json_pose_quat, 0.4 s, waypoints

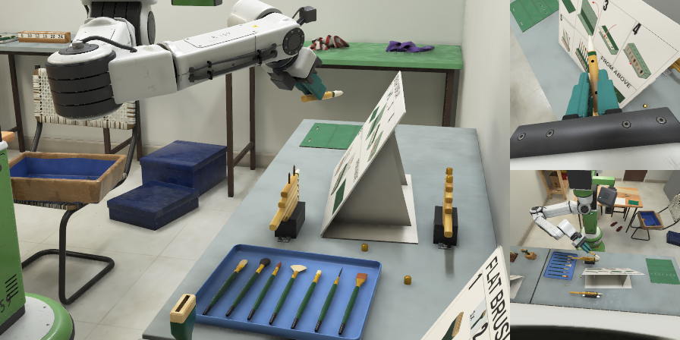R 693 71 1093, 35 69 -63, 89 -45 0, 13. Base. Camera 914 -1234 1373, -24 92 -32, 97 25 -1
{"arm": {"position": [0.693, 0.071, 1.093], "rotation": [0.225, -0.771, -0.472, -0.364], "gripper": 0.013}, "base": [0.000, 0.000, 0.000]}

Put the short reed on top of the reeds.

{"arm": {"gripper": 0.000}, "base": [-0.006, -0.060, 0.000]}
